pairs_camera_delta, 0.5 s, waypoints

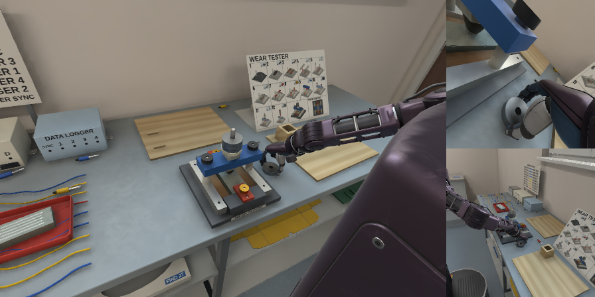R 158 62 758, -7 79 61, -64 -50 58, 46, tips 13 9 105, 20 68 105, 5 67 105, -8 34 52, -17 33 46. Base. Camera 514, 7 -79 -61

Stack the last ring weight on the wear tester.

position x=+2 y=-78 z=-64 rotation rx=+0.1 ry=+0.0 rz=+0.0 grip=-15 thumb thumb_x=+2 thumb_y=+25 thumb_z=-5 index index_x=-1 index_y=-13 index_z=-2 middle middle_x=+0 middle_y=-12 middle_z=-3 ring ring_x=+0 ring_y=+0 ring_z=-3 little little_x=+0 little_y=+0 little_z=-2 | base forward=+0 left=+0 turn_left=+0.0
